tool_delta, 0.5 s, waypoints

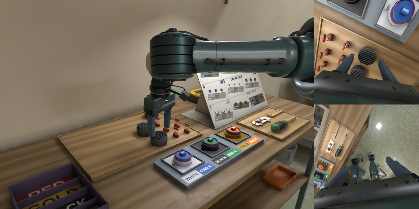R 714 136 836, 0 100 0, 100 0 -8, 110. L 14 383 751, 0 100 0, -64 0 -77, 72. Base. Camera 447, 1 37 93, 100 -1 0

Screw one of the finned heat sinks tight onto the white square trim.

R500500500 L499502520500499501500 B500500500
